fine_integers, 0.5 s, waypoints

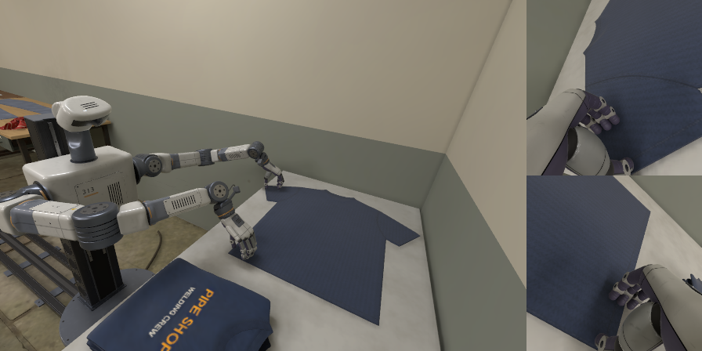R 626 166 25, 0 0 -100, 100 3 0, 48, tips 15 15 124, 21 78 125, 4 78 125, -12 79 122, -28 81 109. L 494 651 24, 0 0 -100, -83 -56 1, 48, tips 15 -16 125, 21 -79 126, 4 -78 126, -12 -79 122, -27 -81 109. Base. Camera 972 -380 615, -42 80 -42, 86 50 8
62634,16562,2462,21818,22595,-77,4784,1503,1543,12430,2087,7816,12532,424,7837,12535,-1221,7920,12165,-2777,8098,10935,49405,65101,2371,27721,-14672,-18,4752,1524,-1582,12454,2075,-7858,12566,426,-7809,12576,-1221,-7943,12157,-2721,-8086,10899,0,0,0

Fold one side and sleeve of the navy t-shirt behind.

62625,16580,1749,21812,22598,-72,4843,1515,1475,12432,2084,7869,12534,420,7879,12535,-1226,7942,12162,-2773,8052,10957,49544,65157,1669,27727,-14681,-14,4736,1537,-1548,12457,2073,-7813,12591,423,-7802,12580,-1226,-7946,12153,-2716,-8069,10900,0,0,0
